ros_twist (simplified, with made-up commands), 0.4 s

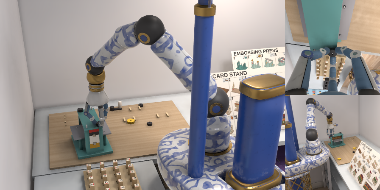R 424 286 161, 0 0 -100, -60 -80 0, 17, tips 0 -17 145, 15 8 146, -14 9 145. Base. Camera -883 790 935, 80 -43 -43, -48 -88 -1

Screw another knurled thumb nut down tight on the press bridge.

twist: {linear: {x: 0.000, y: 0.000, z: 0.000}, angular: {x: 0.00, y: 0.00, z: -0.82}}
gripper: {position: 0.020}
thumb: {thumb_x: 0.000, thumb_y: 0.000, thumb_z: 0.000}
index: {index_x: 0.000, index_y: 0.000, index_z: 0.000}
middle: {middle_x: 0.000, middle_y: 0.000, middle_z: 0.000}
cmd_vel: {linear: {x: 0.000, y: 0.000}, angular: {z: 0.000}}
